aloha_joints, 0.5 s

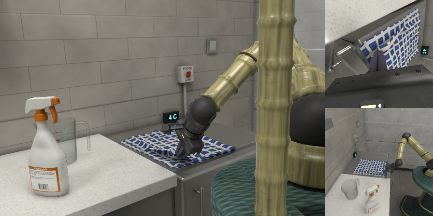R joints 22 64 65 139 45 -64 -153, 480 195 47, 60 22 -77, 73 25 64, 2. Torso joints 683. Camera -432 353 401, 97 -11 -21, -13 -99 -5
[0.386, 1.113, 1.133, 2.433, 0.781, -1.123, -2.678, 0.02, 0.683]

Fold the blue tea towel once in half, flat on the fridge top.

[0.368, 1.119, 1.035, 2.470, 0.598, -1.081, -2.648, 0.00, 0.683]
